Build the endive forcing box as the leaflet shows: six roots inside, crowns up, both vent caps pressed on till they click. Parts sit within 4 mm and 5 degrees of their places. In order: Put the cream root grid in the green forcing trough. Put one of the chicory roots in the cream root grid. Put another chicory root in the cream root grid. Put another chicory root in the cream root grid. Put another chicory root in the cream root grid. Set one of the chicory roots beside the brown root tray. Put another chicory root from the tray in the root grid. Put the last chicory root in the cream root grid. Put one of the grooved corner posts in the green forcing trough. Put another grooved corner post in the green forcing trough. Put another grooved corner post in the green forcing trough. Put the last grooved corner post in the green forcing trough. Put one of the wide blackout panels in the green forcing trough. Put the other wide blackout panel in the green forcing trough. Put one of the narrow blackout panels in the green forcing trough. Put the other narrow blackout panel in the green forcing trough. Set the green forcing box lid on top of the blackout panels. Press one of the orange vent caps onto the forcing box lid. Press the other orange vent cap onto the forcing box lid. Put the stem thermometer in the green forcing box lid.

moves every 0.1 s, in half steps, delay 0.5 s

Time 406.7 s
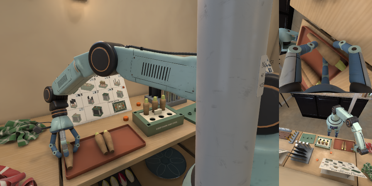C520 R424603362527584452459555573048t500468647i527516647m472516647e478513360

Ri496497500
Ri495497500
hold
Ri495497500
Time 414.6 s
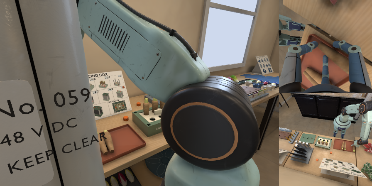C520 R429603353516594470455534583047t500468647i528516647m473516647e464477346

R495502511495500496500
R499500506
hold
R500500500
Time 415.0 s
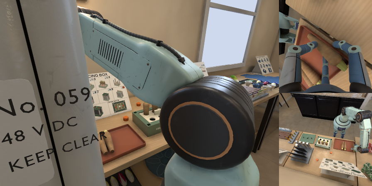C520 R423602364525586455459551575048t500468647i528516647m472516647e460494354

Ri495497500m505497500
hold
Ri495497500m506497500
Ri495497500m501500499
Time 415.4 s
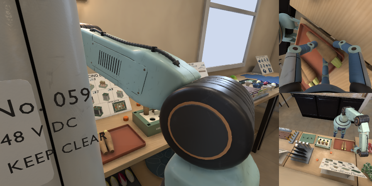C520 R422603366527583452460555573048t500467647i528516647m472516647e459497355

Rt500502499i498499499m504498498
Rt500506499i494497498m508496497
Rt500509497i490495495m513493495
Rt500510497i488494495m514492495
